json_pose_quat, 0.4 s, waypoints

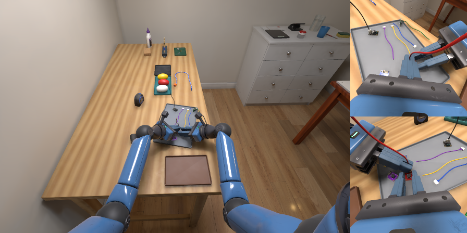R 648 -153 24, 54 67 -51, 78 -62 0, 21. L 666 -129 34, 46 -71 -53, -85 -52 -3, 1. Camera 107 -14 708, 69 -13 -71, -18 -98 0
{"right": {"position": [0.648, -0.153, 0.024], "rotation": [0.214, -0.783, -0.378, -0.446], "gripper": 0.021}, "left": {"position": [0.666, -0.129, 0.034], "rotation": [0.224, 0.759, -0.434, 0.430], "gripper": 0.001}}

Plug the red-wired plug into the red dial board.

{"right": {"position": [0.649, -0.153, 0.023], "rotation": [0.217, -0.782, -0.379, -0.444], "gripper": 0.000}, "left": {"position": [0.666, -0.131, 0.030], "rotation": [0.244, 0.744, -0.470, 0.407], "gripper": 0.000}}
